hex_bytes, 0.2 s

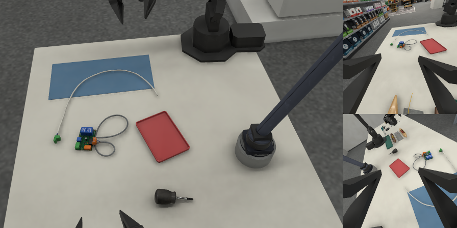R -97 494 732, 8 50 -86, -94 32 9, 66. L -119 556 204, -34 34 88, 94 21 28, 66. Camera 735, 0 78 63, 100 -1 0

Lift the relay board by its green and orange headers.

80E81886A82E5DC74F0007FB7BB8EA7727EEAFE000
